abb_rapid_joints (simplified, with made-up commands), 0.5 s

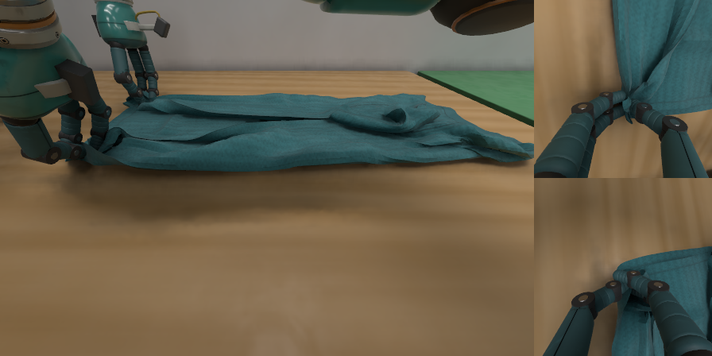R joints 90 5 -67 89 49 -77 100, 392 248 21, 22 41 -89, 98 -8 20, 0, tips 0 2 142, 12 -5 143, -12 16 145. L joints 93 50 -70 58 -89 92 -151, 597 261 20, -17 0 -99, -99 -1 17, 1, tips 0 14 145, 12 -4 147, -12 -3 146. Torso joints 421. Base. Head 0 42. Camera 185 0 160, 74 0 -67, 0 -100 0
T_ROB_R: MoveAbsJ [90.1,5.3,-67.4,89.4,49.0,-76.6,100.2], v10, fine, tool0;
T_ROB_R: g_MoveTo 0.0;
T_ROB_R: Set_thumb [0.0,2.0,142.3];
T_ROB_R: Set_index [11.5,-5.1,143.3];
T_ROB_R: Set_middle [-11.5,15.5,145.0];
T_ROB_L: MoveAbsJ [93.5,50.3,-70.0,58.4,-88.9,92.0,-151.5], v10, fine, tool0;
T_ROB_L: g_MoveTo 0.7;
T_ROB_L: Set_thumb [0.0,14.5,145.4];
T_ROB_L: Set_index [11.5,-4.0,147.1];
T_ROB_L: Set_middle [-11.5,-2.6,146.4];
Set_torso [421.4];
Set_base [0.0,0.0,0.0];
Set_head [0.1,42.0];

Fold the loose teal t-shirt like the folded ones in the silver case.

T_ROB_R: MoveAbsJ [91.0,6.2,-65.2,90.5,51.9,-78.4,99.4], v20, fine, tool0;
T_ROB_R: Set_thumb [0.0,24.1,126.2];
T_ROB_R: Set_index [11.5,-21.0,133.3];
T_ROB_R: Set_middle [-11.5,-5.8,135.8];
T_ROB_L: MoveAbsJ [94.8,51.9,-69.6,62.7,-89.2,92.4,-148.3], v40, fine, tool0;
T_ROB_L: g_MoveTo 0.0;
T_ROB_L: Set_thumb [0.0,-17.4,127.4];
T_ROB_L: Set_index [11.5,21.2,132.7];
T_ROB_L: Set_middle [-11.5,20.5,132.7];
Set_base [-0.2,-0.1,0.0];
